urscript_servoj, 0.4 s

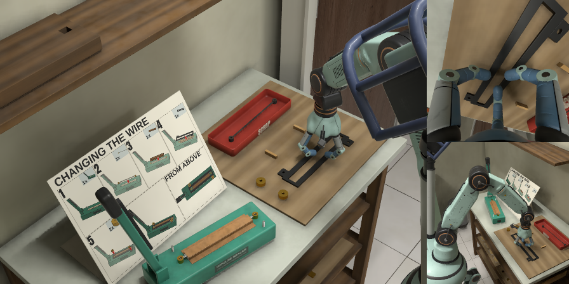R joints 21 16 111 7 43 -25, 399 -150 34, 1 1 -100, 100 0 1, 28, tips 0 -22 133, 18 11 133, -19 11 132. Torso joints 151. Base. Camera -242 953 1214, 51 -54 -67, -75 -66 -4
servoj([0.3578, 0.2734, 1.9417, 0.1201, 0.7423, -0.4352])
rq_move(205)
set_thumb([0.000, -0.022, 0.133])
set_index([0.018, 0.011, 0.133])
set_middle([-0.019, 0.011, 0.132])
set_torso([0.151])
set_base([0.000, 0.000, 0.0000])

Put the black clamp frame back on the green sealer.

servoj([0.3580, 0.2835, 1.9631, 0.1243, 0.7106, -0.4411])
set_index([0.019, 0.011, 0.133])
set_middle([-0.019, 0.011, 0.133])
set_base([0.000, 0.000, -0.0001])
